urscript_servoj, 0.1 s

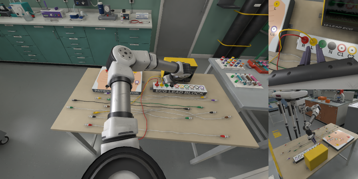R joints 2 106 114 92 106 71 74, 758 -365 920, 52 5 -85, 12 -99 1, 17. Torso joints 678. Base. Camera 248 -17 1468, 66 -15 -74, -22 -98 0
servoj([0.0365, 1.8572, 1.9930, 1.5985, 1.8520, 1.2403, 1.2909])
rq_move(215)
set_torso([0.678])
set_base([0.000, 0.000, 0.0000])

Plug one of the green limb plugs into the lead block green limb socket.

servoj([0.0471, 1.8729, 1.8680, 1.5246, 1.5861, 1.3672, 1.3151])
